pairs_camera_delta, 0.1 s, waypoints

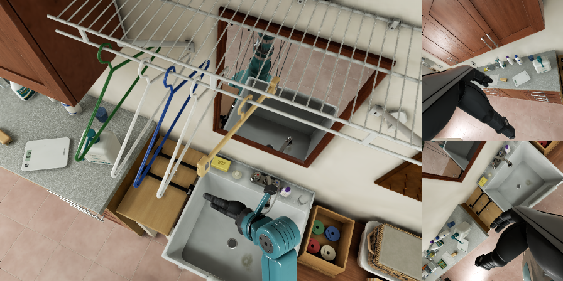R 5 158 764, -86 -33 39, 27 36 89, 69, tips 15 5 124, 21 88 125, 4 89 125. L -721 196 480, -2 46 89, 34 84 -43, 96, tips 15 12 123, 21 -106 124, 4 -106 125. Camera 2272, 2 -46 -89

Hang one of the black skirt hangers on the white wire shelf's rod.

R: position x=-9 y=+4 z=+50 rotation rx=+0.9 ry=+3.8 rz=-9.3 grip=+1 thumb thumb_x=+0 thumb_y=+0 thumb_z=+0 index index_x=+0 index_y=+1 index_z=+0 middle middle_x=+0 middle_y=+0 middle_z=+0 | L: position x=-1 y=+0 z=+0
